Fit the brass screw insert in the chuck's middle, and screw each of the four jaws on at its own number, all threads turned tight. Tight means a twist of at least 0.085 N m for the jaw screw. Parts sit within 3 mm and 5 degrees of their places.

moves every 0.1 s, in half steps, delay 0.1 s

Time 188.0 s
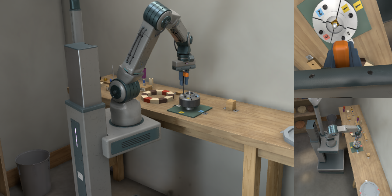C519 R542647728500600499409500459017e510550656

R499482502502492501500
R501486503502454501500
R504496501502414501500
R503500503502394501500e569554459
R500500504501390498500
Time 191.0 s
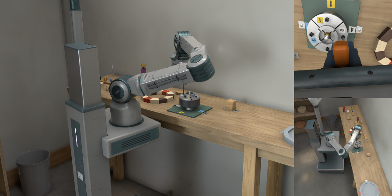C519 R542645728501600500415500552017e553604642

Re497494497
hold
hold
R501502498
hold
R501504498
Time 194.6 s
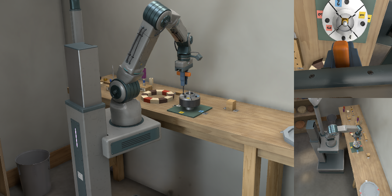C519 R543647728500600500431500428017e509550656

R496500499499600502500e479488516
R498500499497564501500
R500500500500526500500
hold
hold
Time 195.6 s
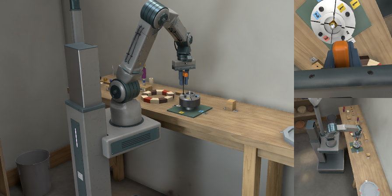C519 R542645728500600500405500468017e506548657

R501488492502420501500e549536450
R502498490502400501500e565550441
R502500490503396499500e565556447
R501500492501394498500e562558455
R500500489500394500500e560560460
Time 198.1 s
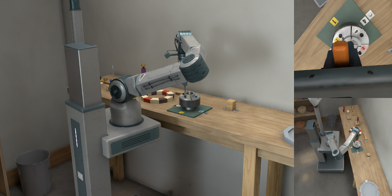C519 R542643715500600500461500592017e544600628

R500502494501424498500e494498493
R501504496500450500500e495496492
R500506496500474500500
R500508500500490500500
R500506500
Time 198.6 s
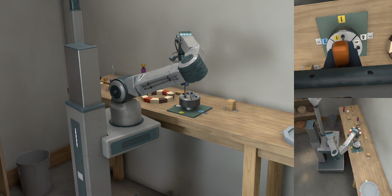C519 R542644713500600500426500568017e543600626

hold
hold
R500502500
hold
R500504500
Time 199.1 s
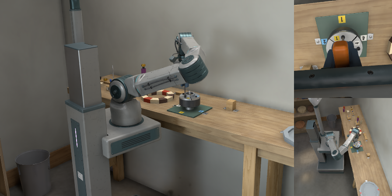C519 R542645713500600500426500568017e544601626

R500506500
R500508500
R500508500500508500500
R499504502500546500500
R499504502500586500500
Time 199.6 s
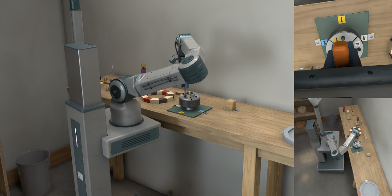C519 R542646714500600500436500577017e542599626

R499504502500606500500
R499504502499610502500
R499504502497612501500
R499502502497612501500e458434510
R499502502498610499500
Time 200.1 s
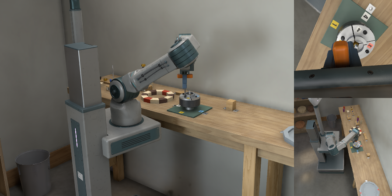C519 R542646714500600500530500595017e531581627

R499502502500610500500
R502502501499610502500
R502502501497610501500
R502502501497610501500
R502502501498610499500
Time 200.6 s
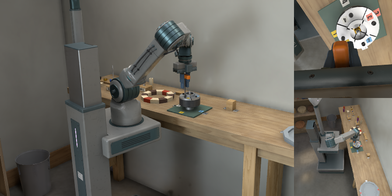C519 R543646715500600500597500525017e518564634

R501500498498610499500
R501500498497608501500e434440552
R501500498497608501500e439448554
R501500498497610501500e461468537
R501500498497610501500e483486517
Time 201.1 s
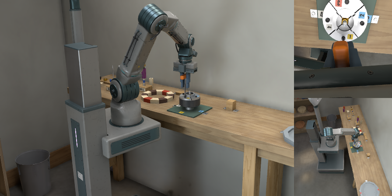C519 R543647715500600500572500431017e503550646

R501500498497608501500e500500500
R499500497497608501500e503502497
R499500497499610502500e501500498
R499500497499610502500e501500498
R498500499499610502500e501500498
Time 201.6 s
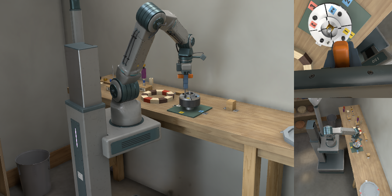C519 R544647714500600500479500402017e502550646

R498500499499610502500e497498501
R496500499499610502500e498500499
R496500499499608502500e501502496
R498500499499602502500e498500499
R498500499499564502500
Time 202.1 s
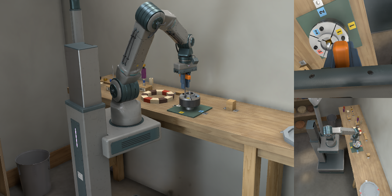C519 R543647713500600500407500464017e502549646

R499500502500524500500
hold
hold
R500490500
R500482500502492501500
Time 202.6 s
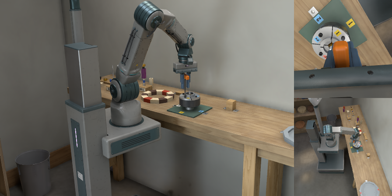C519 R543646714500600500404500474017e500549647

R500486500502454501500
R502496501500414500500
R504502501500394500500e571556448
R501502503501390498500
R501500503503390499500
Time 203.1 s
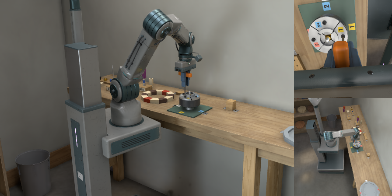C519 R543644714500600500446500416017e513560635

R501500503500390500500
R501502503500392500500e566570473
R499502504500392500500
R499500502502390501500
R499500502503390499500e554570486
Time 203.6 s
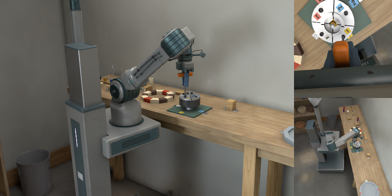C519 R543644715500600500543500410017e529577628

R499500502503390499500
R497500501500390500500e548566499
R496502500500390500500
R497502501500390500500e543568505
R498500499500390500500
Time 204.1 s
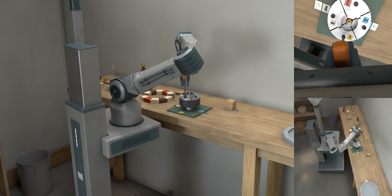C519 R543645715500600500600500500017e541596627

R498500499500390500500e521536506
R496500499502390501500e510520502
R496500499502390501500e504510500
R499502497500390500500e500500496
R499502497501390498500e495494496
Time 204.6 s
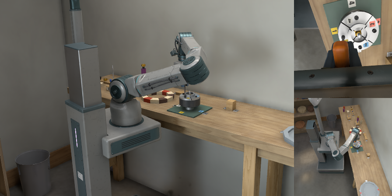C519 R542645714500600500561500579017e545602628

R499502497502390501500e497498497
R501500498502388501500e499502497
R501500498500388500500e503504499
R499500497501390498500e503506499
R501502498502390501500e500504496
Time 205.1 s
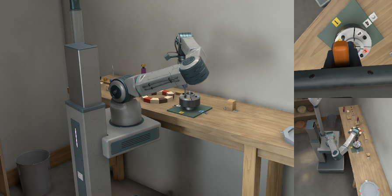C519 R542645714500600500464500593017e545602627

R503502497502398501500e493492495
R503500499500436500500e493486497
R500500500501476498500
hold
R500500500500498500500
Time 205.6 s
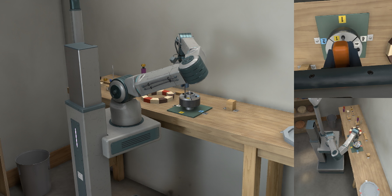C519 R542645713500600500424500565017e543601626

hold
hold
hold
R499500502
R499504502
R500506500
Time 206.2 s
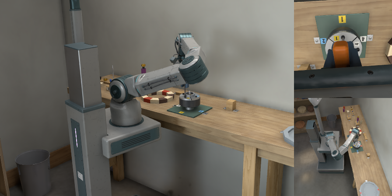C519 R542646714500600500423500564017e544601626

R500508500
R500508500500506500500
R499506502500544500500
R499506502500586500500
R499506502500608500500
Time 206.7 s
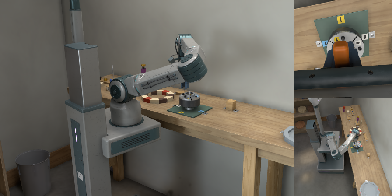C519 R542646714500600500447500585017e541596626

R499506502499612502500
R499506502497612501500
R499504502497612501500
R499504502499612502500
R500504500499612502500
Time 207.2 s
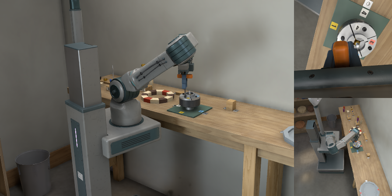C519 R542647714500600500544500590017e529577628

R500504500498612499500
R502504501498614499500
R502504501497614501500
R502502501499612502500
R501502498498612499500
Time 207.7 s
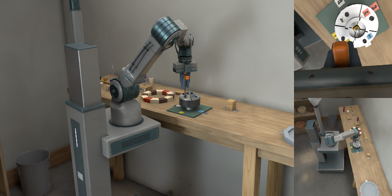C519 R543647715500600500600500508017e514560636

R501502498498612499500
R501502498497612501500
R501502498497612501500e464470538
R501502498497610501500e485488516
R501502498499610502500e502500501
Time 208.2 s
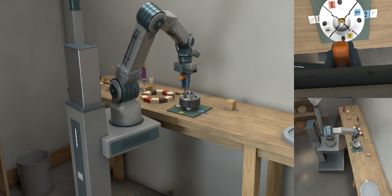C519 R543647715501600500559500419017e503550646

R499502497499610502500e503502497
R499502497499610502500e500500500
R499502497499610502500e501502498
R496502499499612502500e500500500
R496502499499612502500e497498503
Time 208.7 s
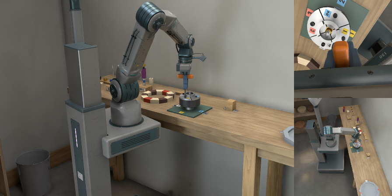C519 R544647714501600500461500408017e502550646

R496502499499610502500e500500500
R498502499499610502500e503502497
R498502499501602503500e499500502
R497502501501566503500
Re499498504
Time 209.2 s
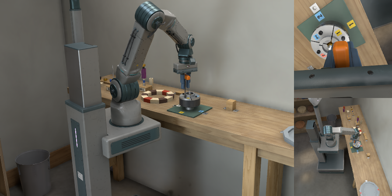C519 R543647713500600500404500472017e501549647

hold
hold
R500492500
R500482500500492500500
R502484501500454500500
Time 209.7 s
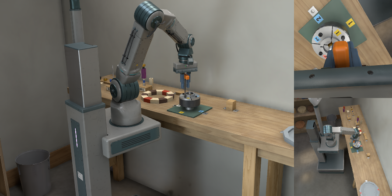C519 R543645714500600500404500472017e501549646

R502496501500414500500
R504502501502394501500
R501500503503390499500e568562449
R501500503501390498500
R501502503501390498500
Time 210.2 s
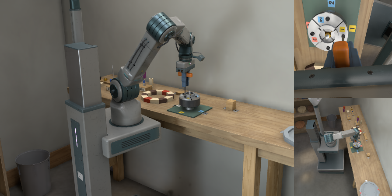C519 R543645714500600500464500407017e516563633

R500500504500390500500e562568470
R499500502500390500500
R499500502502390501500
R499500502503390499500e554570486
R499502502503390499500
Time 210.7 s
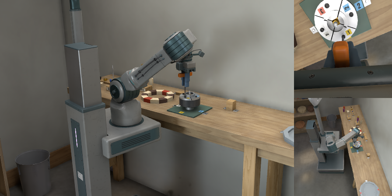C519 R543645715500600500561500421017e531581627

R497502501500390500500e549568499
R497500501500390500500
R497500501500390500500e543566505
R498500499500390500500
R497500501500390500500e526542505
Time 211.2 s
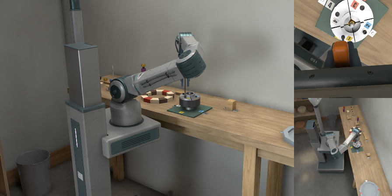C519 R543645715500600500599500511017e543599627

R496502499502390501500e511522504
R496502499502390501500e503508499
R499502497502390501500e501504498
R499500497501390498500e501504498
R499500497501390498500e499502497
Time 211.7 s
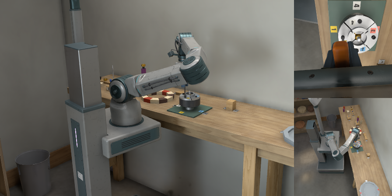C519 R542645714500600500543500590017e545602627

R499502497500390500500e497496497
R501502498500390500500e495492496
R501502498502390501500e501506498
R501500498502390501500e501506498
R503500499500396500500e501502498
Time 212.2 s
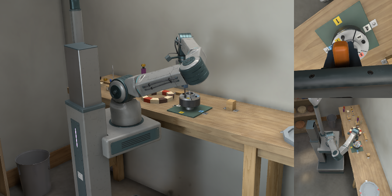C519 R542645714500600500445500584017e545603627

R501500498500434500500
R500502500500476500500e500500496
R500500500
hold
R500500500500500500500
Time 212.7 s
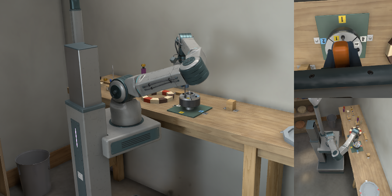C519 R542646714500600500424500564017e544602627

hold
R502502501500498500500
R502504501
R500506500
R500506500
R502508501500508500500
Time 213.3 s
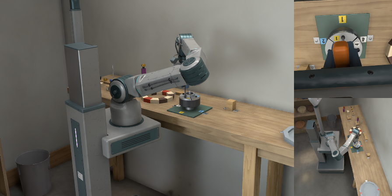C519 R543647714500600500423500564017e545603627

R499504502500546500500
R499504502500586500500
R499504502498606499500
R499504502498612499500e462436499
R499504502498612499500
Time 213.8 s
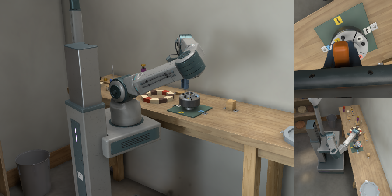C519 R542647714500600500474500597017e538590626

R499504502500612500500
R499504502500612500500
R501502503499612502500
R501502503497612501500
R502502501498612499500
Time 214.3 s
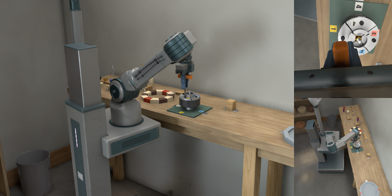C519 R543647714500600500569500572017e525572630

R502502501498612499500
R502502501500612500500
R502502501498610499500
R503500499498610499500
R503500499497610501500
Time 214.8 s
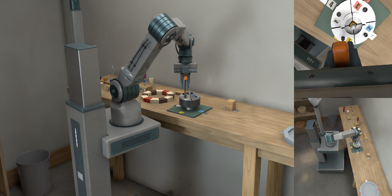C519 R543647715500600500597500478017e510556640

R503500499497610501500e450456548
R501500498498610499500e470474529
R501500498498610499500e491492507
R501500498497610501500e499500502
R501500498497610501500e503502499
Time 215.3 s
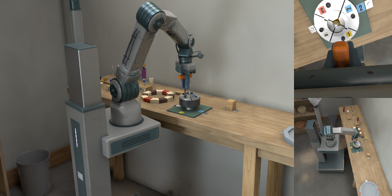C519 R544647714500600500532500405017e503550646

R499500497498610499500e501500498
R499500497500610500500e498498499
R498500499499610502500e494496504
R498500499499610502500e500502500
R497500501499610502500e501502496
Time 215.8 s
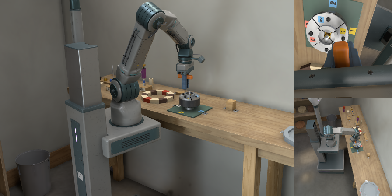C519 R543647714500600499436500423017e502550647

R497500501500604500500e497498501
R499500502500566500500
R499500502502524501500
hold
hold
